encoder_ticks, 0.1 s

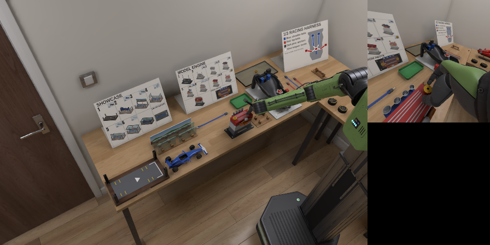R joints -11 38 92 -99 148, 303 -524 145, 24 -28 -93, -76 -65 0, 18, tips 14 23 124, 16 70 125, 7 43 69, -10 42 60. Torso joints 913. Base. Camera 924 547 1447, -12 -63 -77, -98 20 0
1925,2483,3099,919,3732,18,14,23,124,16,70,125,7,43,69,-10,42,60,913,0,0,2048

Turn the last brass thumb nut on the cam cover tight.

1892,2497,3127,952,3706,19,16,22,124,15,69,125,7,43,73,-10,41,65,913,0,0,2048
